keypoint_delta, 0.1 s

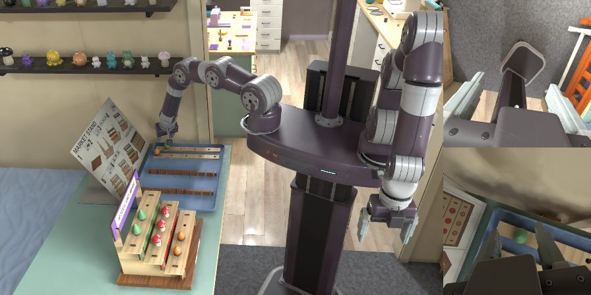R -299 971 1444, -23 83 51, 91 0 41, 52. L 377 741 627, 0 100 0, -100 0 9, 94. Base. Camera 1054, -2 59 81, 100 4 0

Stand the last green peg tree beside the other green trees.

R501519500509499505489499496 L500500500 B500500500
